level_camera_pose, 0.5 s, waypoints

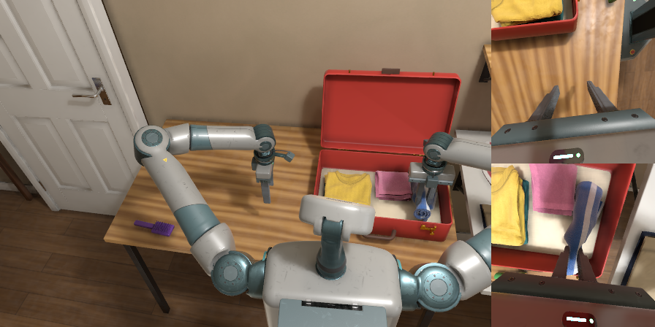R 471 1171 885, 0 100 0, 98 0 -22, 19. L -48 1138 953, -1 100 0, -17 0 -99, 70. Base. Camera 2050, -8 72 69, 99 11 0
R618793471500600500598500478019 L488785488499600500483500401070 B500500500

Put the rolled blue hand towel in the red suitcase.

R616794475494597475598500478017 L488784488
